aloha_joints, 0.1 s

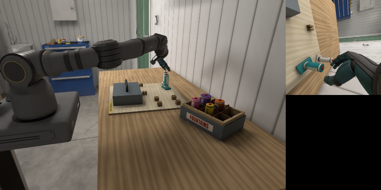R joints 12 83 88 58 -69 44 -66, 647 295 129, 57 5 -82, -9 100 0, 34, tips 13 16 104, 18 62 105, 3 63 106. Torso joints 521. Base. Camera 309 -610 370, 20 90 -39, 98 -22 -1
[0.211, 1.440, 1.531, 1.015, -1.213, 0.772, -1.159, 0.42, 0.013, 0.016, 0.104, 0.018, 0.062, 0.105, 0.003, 0.063, 0.106, 0.521, 0.000, 0.000, 0.000]

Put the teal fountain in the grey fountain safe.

[0.196, 1.459, 1.551, 0.989, -1.193, 0.785, -1.235, 0.42, 0.013, 0.016, 0.104, 0.018, 0.062, 0.105, 0.003, 0.062, 0.106, 0.521, 0.000, 0.000, 0.000]
